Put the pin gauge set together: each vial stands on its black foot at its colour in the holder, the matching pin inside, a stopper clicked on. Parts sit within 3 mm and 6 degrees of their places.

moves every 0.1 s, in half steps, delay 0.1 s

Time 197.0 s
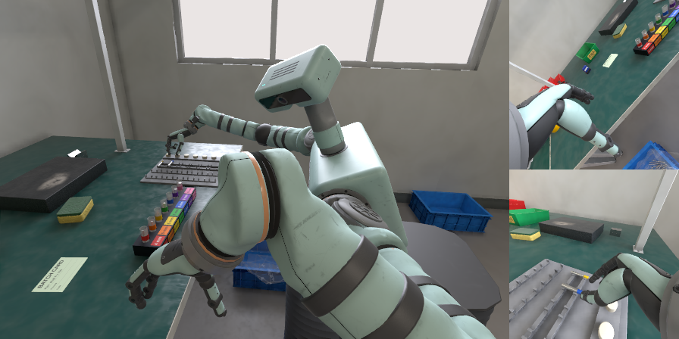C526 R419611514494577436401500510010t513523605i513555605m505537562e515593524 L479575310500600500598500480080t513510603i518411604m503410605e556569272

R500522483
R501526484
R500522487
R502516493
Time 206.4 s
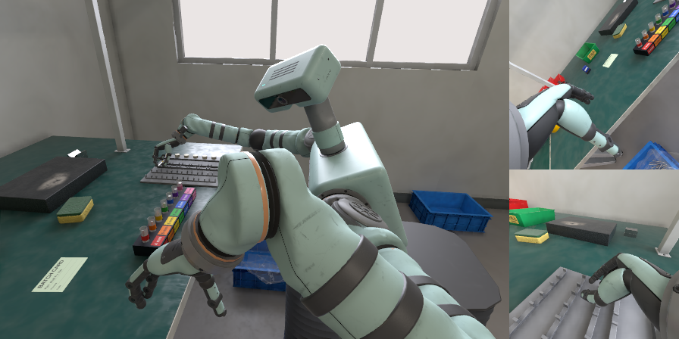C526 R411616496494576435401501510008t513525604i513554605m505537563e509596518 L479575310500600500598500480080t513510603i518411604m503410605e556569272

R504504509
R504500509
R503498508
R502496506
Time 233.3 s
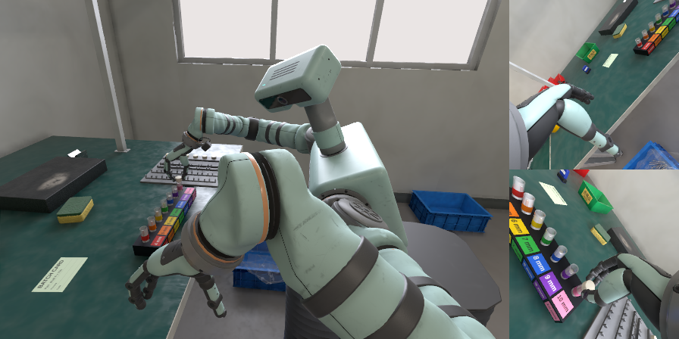C526 R442603447501600500402501482015t513526604i520553605m505553605e501582512 L479575310500600500598500480080t513510603i518411604m503410605e556569272

Rt501512496i499493498
R501498502t501516495i498492497m500491496
R501502502t502525490i498488495m499487494
R503508500t503527488i497486495m499486494
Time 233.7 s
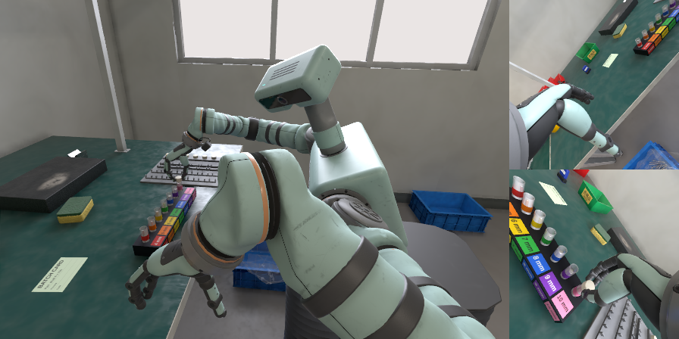C526 R442603447501600500402501482014t513526604i520552605m505552605e501583512 L479575310500600500598500480080t513510603i518411604m503410605e556569272

R503516500t503528487
R501524502
R501524502t503527488i498486495m500486494
hold
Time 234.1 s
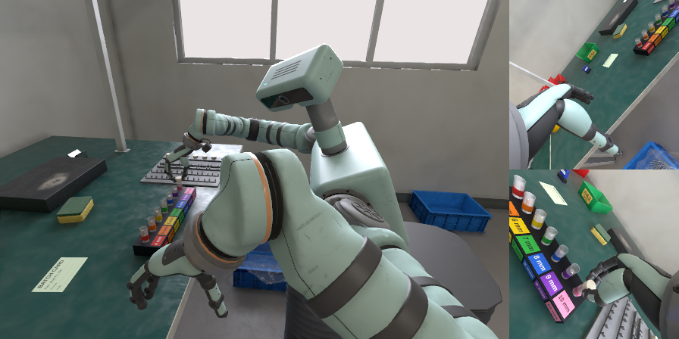C526 R442604447500600500402500482012t513527604i519552605m505551605e501584512 L480575309500600500598500480080t513510603i518411604m503410605e556569272

R500512503
R501502502
R501496502
R504494502
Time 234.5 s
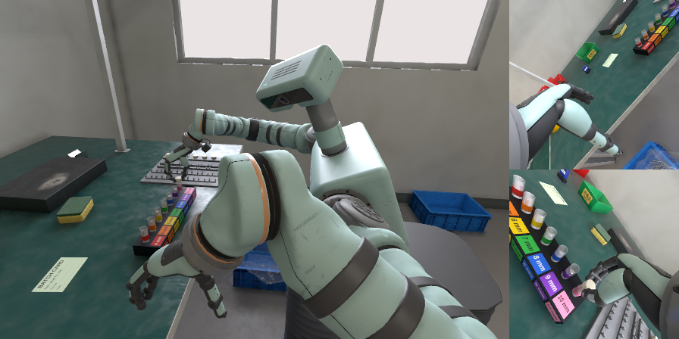C526 R441604447501600500402501482012t513526604i521551605m507551605e501583512 L479575310500600500598500480080t513510603i518411604m503410605e556569272

R504494502
hold
hold
hold
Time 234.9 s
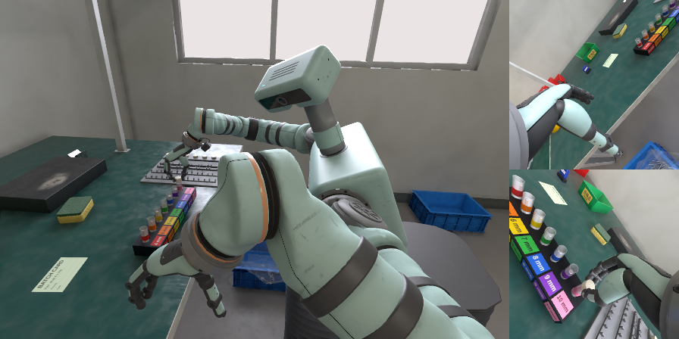C526 R441604447501600500402501482013t513527604i521551605m507552605e501583512 L479575310500600500598500480080t513510603i518411604m503410605e556569272

hold
R503490500t503526489i497488495m498487494
R503484500t502522491i497490496m498489495
Rt502520493i498491497m498490496
Rt502518494i498491497m499491496
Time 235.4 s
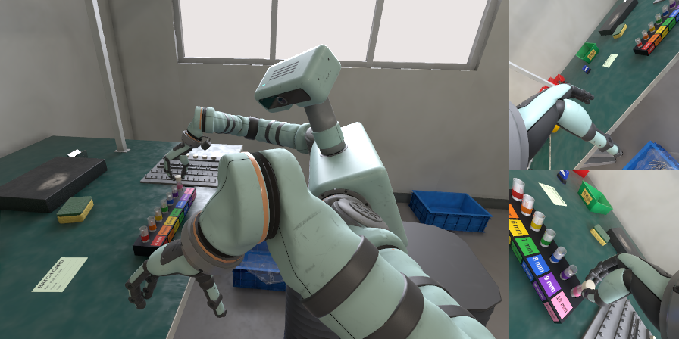C526 R442602447501600500402501482013t513527604i520552605m506552605e501582512 L479575310500600500598500480080t513510603i518411604m503410605e556569272

Rt501516494i499492497
Rt501515495m500492497
Ri499493498
R502502503497500500500t501514496m500493497
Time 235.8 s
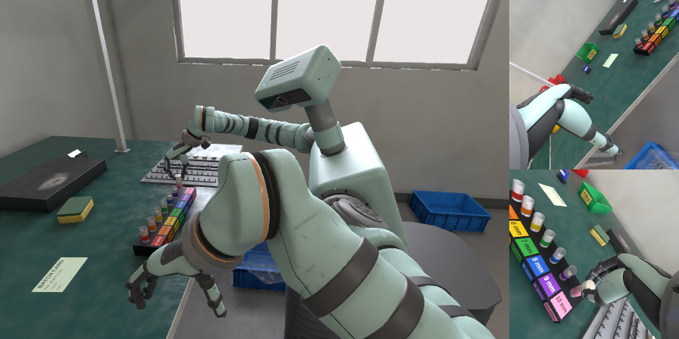C526 R442602447501600500402501482013t513526604i520552605m505552605e501581512 L479575310500600500598500480080t513510603i518411604m503410605e556569272

R502508506496500501500e504522502
R501508504
R501504502
R503500500i498494498
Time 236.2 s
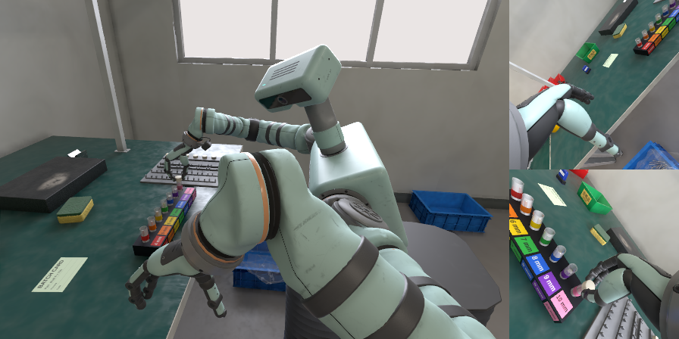C526 R441604447501600498402501482013t513526604i521552605m505552605e501584512 L479575310500600500598500480080t513510603i518411604m503410605e556569272

Rt500514496
hold
hold
Rt500507498i500497499m500497499
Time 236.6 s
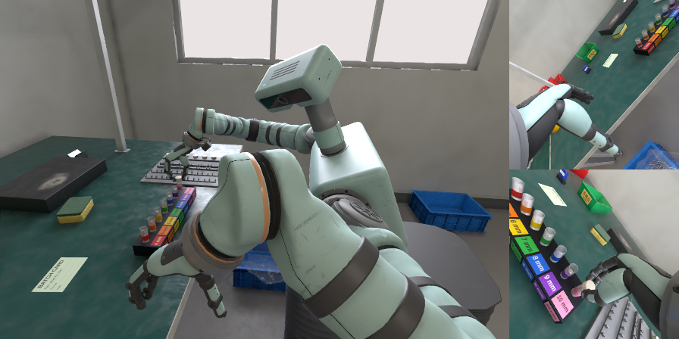C526 R441604447501600498402501482014t513526605i520552605m505552605e501584512 L479575310500600500598500480080t513510603i518411604m503410605e556569272

Rt501500500i501500500m500499500
Rt500499500i500501500m500501500
Rt500499500i500502500m500502500
Rt500498500i499503500m500503500
Rt500498500i500503500m500503500
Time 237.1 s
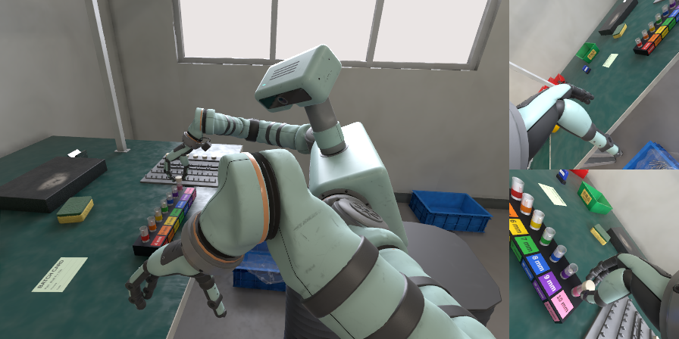C526 R441604447501600498402501482018t513523605i520554605m505553605e501584512 L479575310500600500598500480080t513510603i518411604m503410605e556569272

Rt500495500i500505500m500505500
Rt500497500i500504500
hold
hold
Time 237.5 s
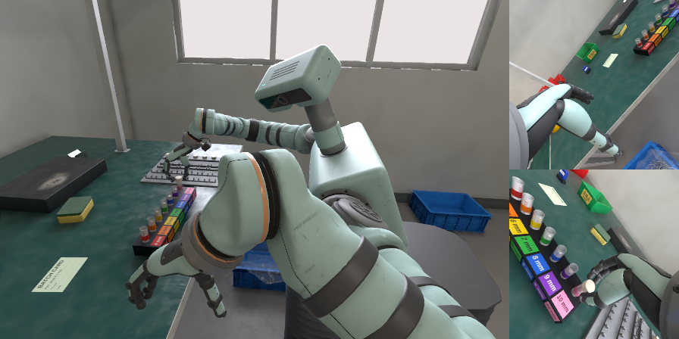C526 R441604447501600498402501482026t513520605i520558605m505558605e501584512 L479575310500600500598500480080t513510603i518411604m503410605e556569272

R503488500
R502474503
R508460527500506500500
R517452567500512500500
